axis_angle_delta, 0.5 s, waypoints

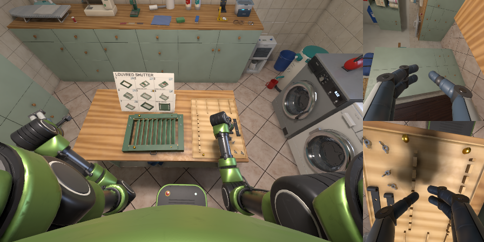R 473 -247 90, -1 3 -100, -22 97 3, 17, tips 0 -18 145, 12 17 147, -12 17 147. L 391 590 422, 64 72 -26, -20 -17 -96, 20, tips 0 19 146, 12 -18 147, -12 -18 147. Base. Camera 99 2 931, 49 1 -87, 2 -100 0

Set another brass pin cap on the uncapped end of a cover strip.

right position: -10.4 -5.9 -2.1; rotation: 0.03 0.02 -1.00 34.0; gripper: 1.8; thumb: 0.0 0.0 0.0; index: 0.0 0.0 0.0; middle: 0.0 0.0 0.0
left position: 0.0 0.0 0.0; rotation: 0.96 0.27 0.11 0.1; gripper: 2.0; thumb: 0.0 0.0 0.0; index: 0.0 0.0 0.0; middle: 0.0 0.0 0.0
base: 0.0 0.0 0.0
